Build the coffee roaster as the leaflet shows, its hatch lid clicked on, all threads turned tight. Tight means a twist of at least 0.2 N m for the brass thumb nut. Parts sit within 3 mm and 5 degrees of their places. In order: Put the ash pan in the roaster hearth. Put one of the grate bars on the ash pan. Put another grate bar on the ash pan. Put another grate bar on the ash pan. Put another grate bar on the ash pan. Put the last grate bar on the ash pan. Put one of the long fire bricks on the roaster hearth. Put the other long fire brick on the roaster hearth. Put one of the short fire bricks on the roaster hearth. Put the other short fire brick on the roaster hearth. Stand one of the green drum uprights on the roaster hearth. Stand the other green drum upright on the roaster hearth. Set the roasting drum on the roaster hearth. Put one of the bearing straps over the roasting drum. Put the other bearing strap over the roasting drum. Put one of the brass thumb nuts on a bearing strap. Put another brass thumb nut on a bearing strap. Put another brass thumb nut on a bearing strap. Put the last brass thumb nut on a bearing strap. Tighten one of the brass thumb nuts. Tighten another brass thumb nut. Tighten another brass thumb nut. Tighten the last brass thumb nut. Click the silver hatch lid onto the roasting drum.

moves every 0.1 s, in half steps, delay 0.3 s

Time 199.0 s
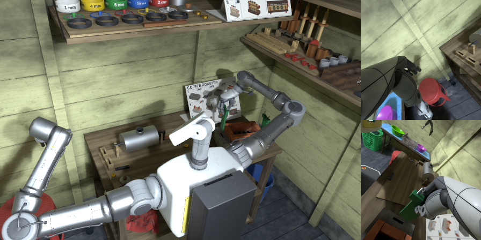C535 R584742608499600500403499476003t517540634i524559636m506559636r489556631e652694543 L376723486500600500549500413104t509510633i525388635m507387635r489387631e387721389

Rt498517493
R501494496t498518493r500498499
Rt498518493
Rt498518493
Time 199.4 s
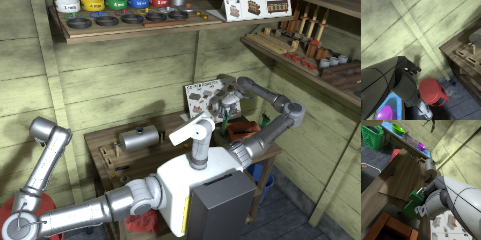C535 R585749609500600500403500477003t517540634i524559636m506559635r489556630e652694543 L376723487500600500549500413104t509510633i525388635m507387635r489387631e387721389

Rt498517493
R495496497t498517493
Rt498517493
Rt498517494
Rt498517494
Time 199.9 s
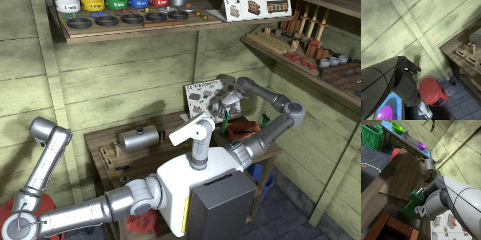C535 R585748609500600500403500477003t517540634i524559636m506559635r488556631e652694543 L376723487500600500549500413104t509510633i525388635m507387635r489387631e387721389

Rt498517494
Rt498518494
R501496498498496499500t497518494i499490496
R501496498496494499500t497518493
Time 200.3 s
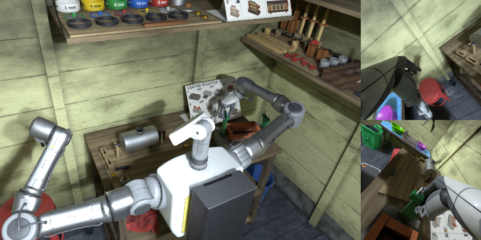C535 R585748608500600500403500477003t517540634i524559636m506559635r488556631e652694543 L376723487500600500549500413104t509510633i525388635m507387635r489387631e387721389

R501498498496494499500t497518493
R501498498496494499500t497518493
R501496498496494499500t497517493
R501496498496494499500t497517493
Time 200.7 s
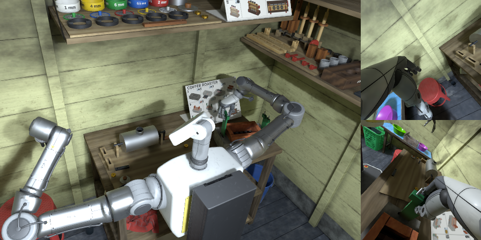C535 R585749609500600498403500474003t517540634i525559636m506559635r488556631e651696545 L376723487500600500549500413104t509510633i525388635m507387635r489387631e387721389

R501500498496496499500t497517493
R500506497t497517494
R500508497t497517494
R500506497t497517494
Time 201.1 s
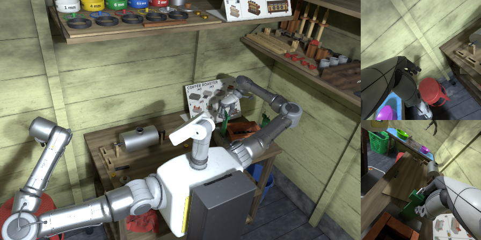C535 R585749609501600495405499470003t517540634i525559636m506559635r488556631e650699547 L376723487500600500549500413104t509510633i525388635m507387635r489387631e387721389

R501510498t497517494
R501514498t497517494
R502496501t497517494
R502494501t496517494r500499499
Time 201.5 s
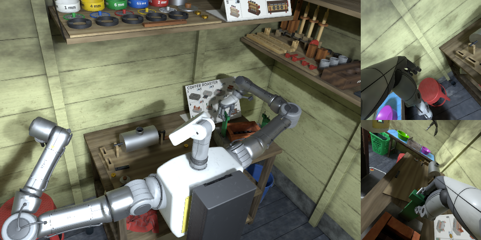C535 R585750608501600494405499470003t517540634i525559635m506559635r488556630e650699548 L376723486500600500549500413104t509510633i525388635m507387635r489387631e387721389

Rt496518494
Rt496517494
Rt496517494
Rt496517494r500499500
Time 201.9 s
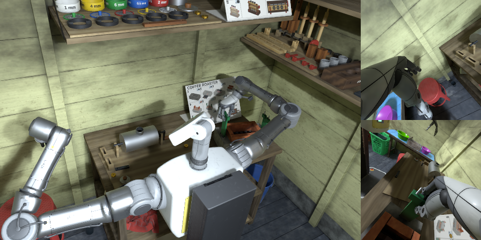C535 R585750609501600494405499470003t517540634i525559635m506559635r488556630e650699548 L376724487500600500549500413104t509510633i525388635m507387635r489387631e387721390

R501494498t496517494
R501488498t496517494
R501482498t496517494
R501486496t496517494r500498499
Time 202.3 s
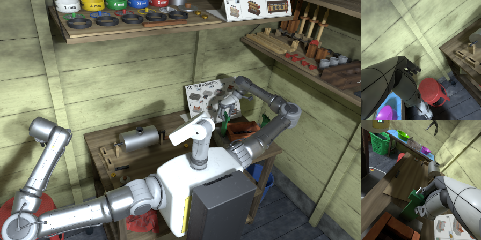C535 R585750609501600494405499470003t517540634i525559635m506559636r488556630e650699548 L376723486500600500549500413104t509510633i525388635m507387635r489387631e387721389

R501492496t496517494
Rt496517494
Rt496517494
R500496497500502500500t496517493
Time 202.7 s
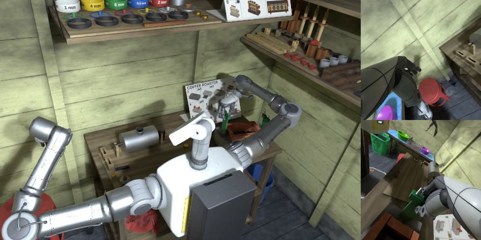C535 R585749609501600494405499470003t517540634i525559635m506559636r488556631e650699547 L376723487500600500549500413104t509510633i525388635m507387635r489387631e387721389

R498498499500504503500t496517493
R498500499500506503500t496517494
R498500499499508502500t495517494i498490496
R498500499499508502500t495517494
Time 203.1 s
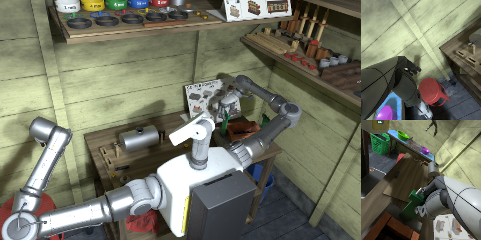C535 R585749609501600494404499470003t517540634i525559635m506559636r488556630e650698547 L376723487500600500549500413104t509510633i525388635m507387635r489387631e387721389

R498504499t495517494
R500506497t495517494
R500506497t495517494
R500506497t495517494
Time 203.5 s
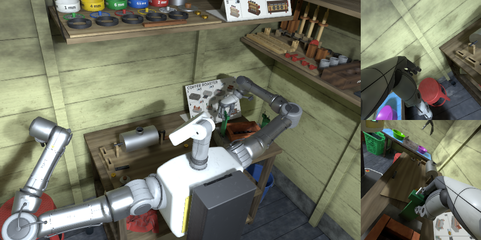C535 R584750609499600493403497476003t517540634i525559635m506559636r488556630e650698546 L376723487500600500549500413104t509510633i525388635m507387635r489387631e387721389

R500506497t495517494m500495498
R500506497t495517493
R501506498t495517494
R501506498t495517494
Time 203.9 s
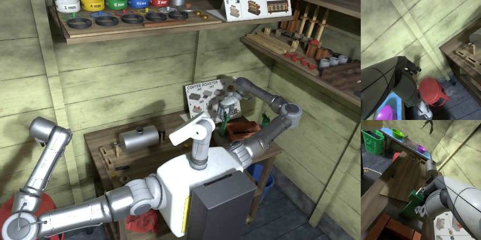C535 R584752609499600493403497476003t517540634i525559635m506559636r488556630e650699547 L376723487500600500549500413104t509510633i525388635m507387635r489387631e387721389

R500504497t495517494
R501506496t495517494r501499500
R502506497t495517494
R501506498t495517494
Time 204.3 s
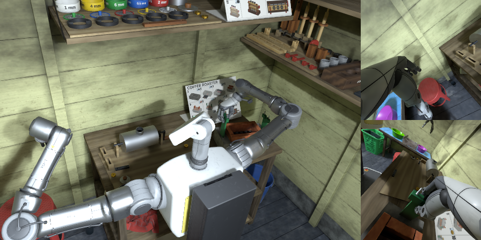C535 R584755609499600493403497476003t517540634i525559635m506559636r488556630e651700547 L376723487500600500549500413104t509510633i525388635m507387635r489387631e387721389

R500506497t494517494r500498499
R500506497t494517494
R500504497t494517494
R501504498t494517494
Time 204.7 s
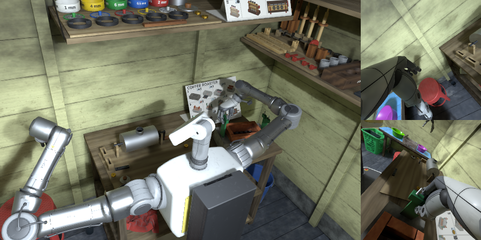C535 R584757609499600493403497476003t517540634i525559635m506559636r489557631e651700547 L376723487500600500549500413104t509510633i525388635m507387635r489387631e387721389

R501506498t494517493
R500506497t494517493
R500506497t494517493
R501506498t494517494
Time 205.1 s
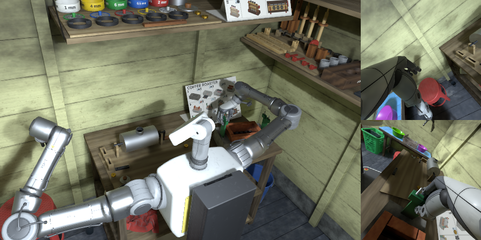C535 R584759609499600493403497476003t517540634i525559635m506559636r489556631e651701547 L376723487500600500549500413104t509510633i525388635m507387635r489387631e387721389

R502508497t494517494
R501508496t494517494
R500506497t494517494
R500504497t494517493
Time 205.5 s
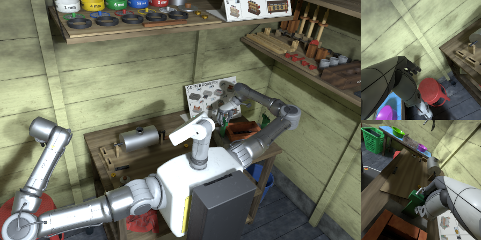C535 R584762609499600493403497476003t517540634i525559635m506559636r489556631e651702547 L376723487500600500549500413104t509510633i525388635m507387635r489387631e387721389

Rt494517494
R501496498t494517494
Rt494517494
Rt494517494
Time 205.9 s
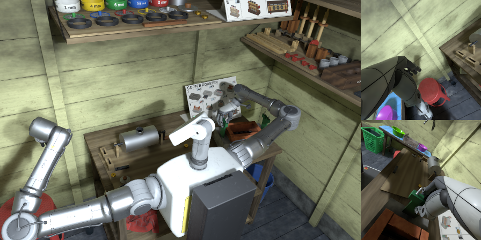C535 R584763609499600493403497476003t517540634i525559635m506559636r489556630e651702547 L376723486500600500549500413104t509510633i525388635m507387635r489387631e387721389

Rt494517494
Rt494517494
Rt494517493m500495497
R501500498t494515494i498491496r500499500
R501498498t497507498i499496499m500498499
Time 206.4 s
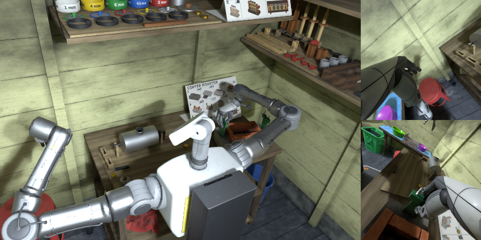C535 R584763609499600493403497476003t517539634i525559635m507559635r489556630e651702547 L376723486500600500549500413104t509510633i525388635m507387635r489387631e387721389

Rt500500501i500501500m500500501r500501500
R498496499t500499500m500501500
R498494499i500501500m500501500
Rt500500499i500501500m500501500r500501500
R502494497t500499500i500502500m500502500r500503500
Rt499495500i500506500m500506500r500507500
